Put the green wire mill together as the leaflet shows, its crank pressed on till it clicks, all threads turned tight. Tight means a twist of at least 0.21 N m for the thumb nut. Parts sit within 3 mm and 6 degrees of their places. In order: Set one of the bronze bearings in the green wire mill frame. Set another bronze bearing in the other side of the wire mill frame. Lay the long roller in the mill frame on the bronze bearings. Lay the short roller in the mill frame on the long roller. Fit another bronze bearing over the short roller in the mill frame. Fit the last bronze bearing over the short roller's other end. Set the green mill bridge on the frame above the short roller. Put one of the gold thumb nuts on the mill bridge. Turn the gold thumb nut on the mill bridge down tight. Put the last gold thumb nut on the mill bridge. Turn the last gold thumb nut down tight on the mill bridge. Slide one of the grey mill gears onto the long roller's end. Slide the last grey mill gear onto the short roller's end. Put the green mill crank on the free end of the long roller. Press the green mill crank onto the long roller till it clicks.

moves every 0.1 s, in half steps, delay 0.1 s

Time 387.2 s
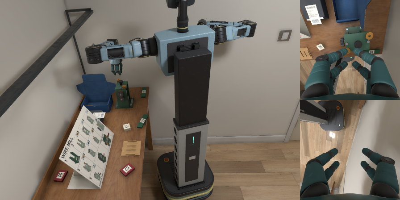C536 R579688641500600500479500598055t518465631i519536631m481535631r481464631e650638614 L423696604500600500504500600017t519517631i519484631m481484631r481516631e413623528

L500498449510406495500
L500500449508406494500
L498500448508406494500
L498500448509408492500e543476439
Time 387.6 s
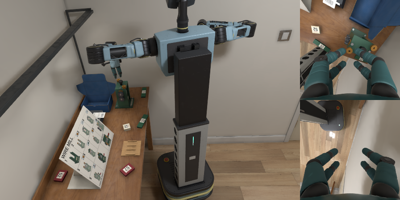C536 R579688641500600500479500598055t518465631i519536631m481535631r481464631e650637614 L423695596501600507451495587019t519518631i519483631m481483631r481517631e419618518

L498498448508408491500e546478439
L500498449509408490500e549482442
L500502449508408488500e551480446
L499516451508412488500e547484453
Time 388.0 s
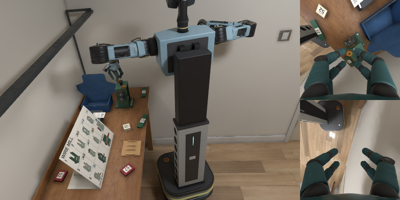C536 R579688641500600500479500598055t518465631i519536631m481535631r481464631e650637614 L422695589501599512417494555019t519518631i519483631m481483631r481517631e425615510

L499536453508420488500
L500570467505442491500
L500602482503468494500
L500626492e449530545
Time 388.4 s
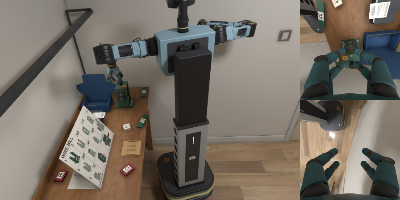C536 R579688641500600500479500598055t518465631i519536631m481535631r481464631e650637614 L422701581501599517401499511019t519518631i519483631m481483631r481518631e431613504

L500634497500496500500
L500632497
L503624497
L503600497
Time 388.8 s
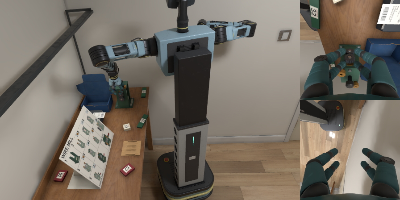C536 R579688641500600500479500598055t518465631i519536631m481535631r481464631e650637614 L422723581501598518400500505019t519518631i519483631m481483631r481518631e422619513

L504572498
L503540497
hold
hold
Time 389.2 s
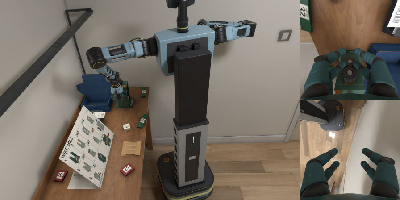C536 R579688641500600500479500598055t518465631i519536631m481535631r481464631e650637614 L422737581501598517400500505019t519518631i519483631m481483631r481518631e416625521

hold
hold
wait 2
L500518506500502500500
L501534511
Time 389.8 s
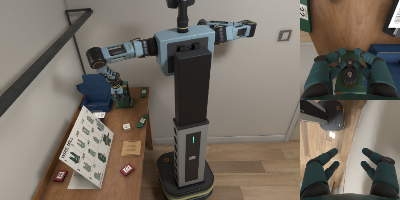C536 R579688641500600500479500598055t518465631i519536631m481535631r481464631e650637614 L422738581501598517400500505019t519518631i519483631m481483631r481518631e416625522

L500548518
L500546521500502500500
L500532524
L503516524
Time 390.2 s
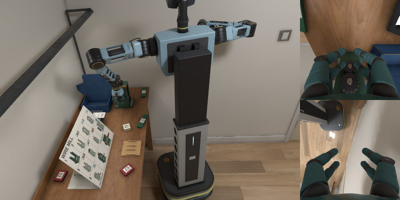C536 R579688641500600500479500598055t518465631i519536631m481535631r481464631e650637614 L422744583501598517400500506019t519518631i519483631m481483631r481518631e413629528

L504504522
L502500515
L502498504
L501496490
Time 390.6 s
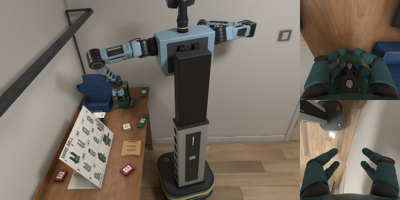C536 R579688641500600500479500598055t518465631i519536631m481535631r481464631e650637614 L422747587501598517400500506019t519518631i519483631m481483631r481518631e411632533

L499490477
L500480470
L500462476
L502448489
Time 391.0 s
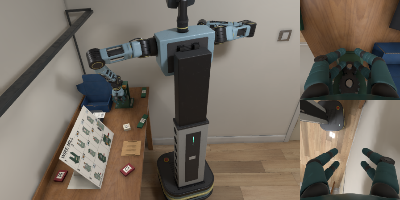C536 R579688641500600500479500598055t518465631i519536631m481535631r481464631e650637614 L422745585501598517400500506019t519518631i519483631m481483631r481518631e412630530

L501448501
L502458513
L501474520
L503486521
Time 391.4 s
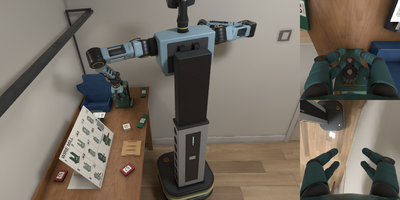C536 R579688641500600500479500598055t518465631i519536631m481535631r481464631e650637614 L422737584501598517400500506019t519518631i519483631m481483631r481518631e414626524

L502494518
L502498507
L501500490e504502490
L500500470
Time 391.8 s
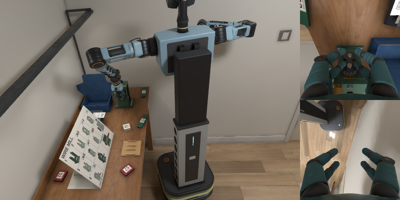C536 R579688641500600500479500598055t518465631i519536631m481535631r481464631e650637614 L422736588501599517400500506019t519518631i519483631m481483631r481518631e414627525

L499498459
L500498457
L500498470
L501498484
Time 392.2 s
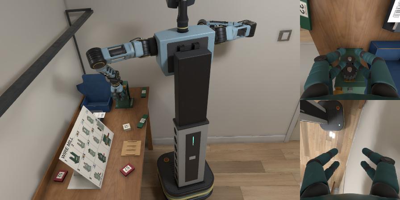C536 R579688641500600500479500598055t518465631i519536631m481535631r481464631e650637614 L422736582501598517400500506019t519518631i519483631m481483631r481518631e416625521

hold
hold
hold
hold
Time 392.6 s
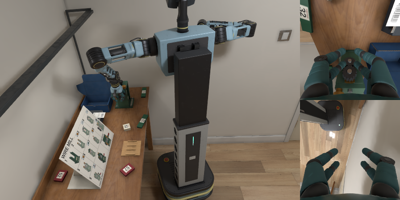C536 R579688641500600500479500598055t518465631i519536631m481535631r481464631e650637614 L422735581501598517400500506019t519518631i519483631m481483631r481518631e416624520

L503500511
L504502525500498500500
L503502532
L503500532
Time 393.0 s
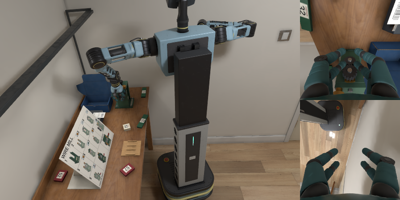C536 R579688641500600500479500598055t518465631i519536631m481535631r481464631e650637614 L422736584501599517400500506019t519518631i519483631m481483631r481518631e415626522

L501498525
L502498518
L502498507
L503500494
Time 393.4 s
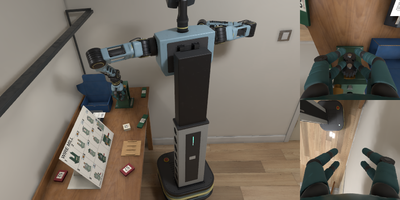C536 R579688641500600500479500598055t518465631i519536631m481535631r481464631e650637614 L422736587501599517400500506019t519518631i519483631m481483631r481518631e414627525

L502500480
L500500467
L499498462
L498496463
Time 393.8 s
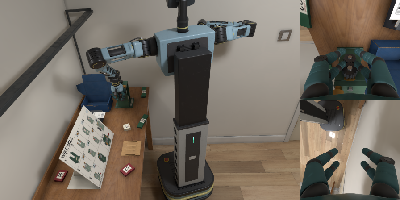C536 R579688641500600500479500598055t518465631i519536631m481535631r481464631e650637614 L422736584501599517400500506019t519518631i519483631m481483631r481518631e415626523

L500496473
hold
hold
hold
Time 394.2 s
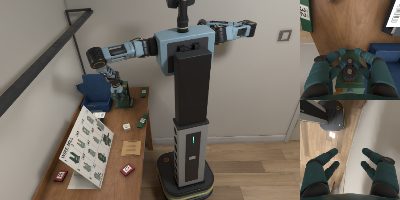C536 R579688641500600500479500598055t518465631i519536631m481535631r481464631e650637614 L422735580501598517400500506019t519518631i519483631m481483631r481518631e416624520

hold
L504500514
L504502528
L503500535
L503500532
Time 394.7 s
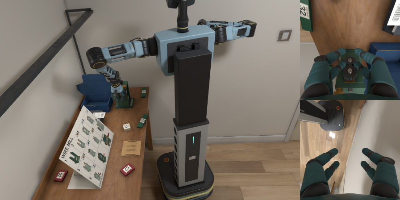C536 R579688641500600500479500598055t518465631i519536631m481535631r481464631e650637614 L422736582501599517400500505019t519518631i519483631m481483631r481518631e416625522

L501498523
hold
L501498490
L501500472
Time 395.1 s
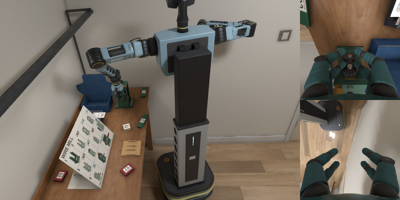C536 R579688641500600500479500598055t518465631i519536631m481535631r481464631e650637614 L422736587501599517400500506019t519518631i519483631m481483631r481518631e414627525

L501498460
L500498457
L501498469e513494477
Le508498485
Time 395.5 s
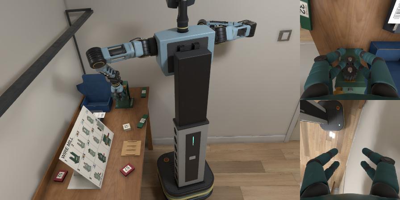C536 R579688641500600500479500598055t518465631i519536631m481535631r481464631e650637614 L422736581501598517400500505019t519518631i519483631m481483631r481518631e416624520

L500498494
hold
hold
hold
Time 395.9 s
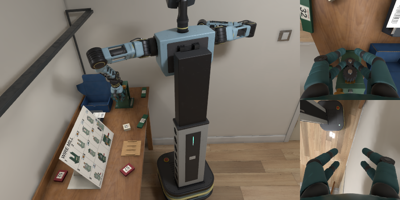C536 R579688641500600500479500598055t518465631i519536631m481535631r481464631e650637614 L422735580501598517400500506019t519518631i519483631m481483631r481518631e417624520

L501478496t500512500i500488500m500488500r500512500
L501452496t500520500i500479500m500479500r500520500
L501418496i500481500m500481500r500519500
L503394494t500511500
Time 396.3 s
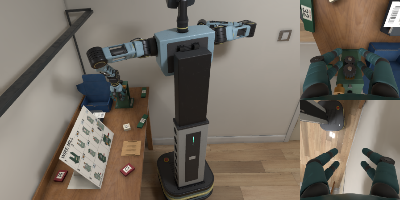C536 R579688641500600500479500598055t518465631i519536631m481535631r481464631e650637614 L422729580501599517400500505050t519534631i519467631m481467631r481532631e419621516

L503378494
L503372494e564454434
L501370496501500499500e567464440
L503376497e564474447
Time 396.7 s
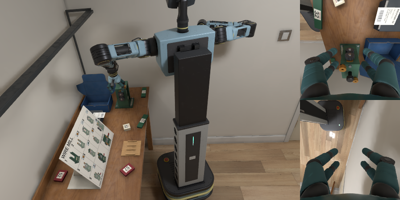C536 R579688641500600500479500598055t518465631i519536631m481535631r481464631e650637614 L422711579501599517400500505059t519538631i519462631m481462631r481538631e427614508

L501398499e550482459
L501424499
L500456500
hold
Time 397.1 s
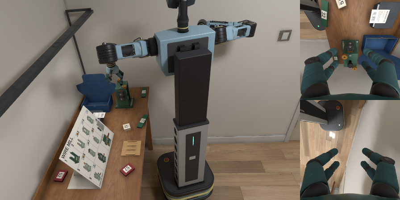C536 R579688641500600500479500598055t518465631i519536631m481535631r481464631e650637614 L422694579501598518400500505059t519538631i519462631m481462631r481538631e437611500

hold
L499498499
hold
hold
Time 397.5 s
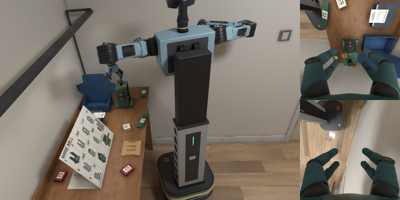C536 R579688641500600500479500598055t518465631i519536631m481535631r481464631e650637614 L422693579501598518400501505059t519538631i519462631m481462631r481538631e437611500

hold
hold
hold
hold
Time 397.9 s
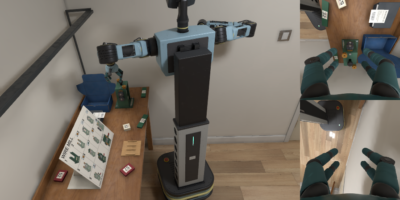C536 R579688641500600500479500598055t518465631i519536631m481535631r481464631e650637614 L422693579501598518400501505059t519538631i519462631m481462631r481538631e437611500

hold
hold
hold
hold
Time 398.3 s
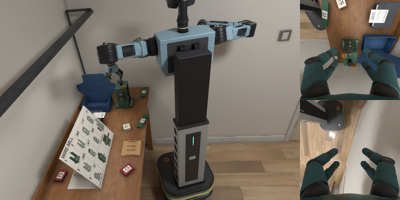C536 R579688641500600500479500598055t518465631i519536631m481535631r481464631e650637614 L422693579501598518400501505059t519538631i519462631m481462631r481538631e437611500

done
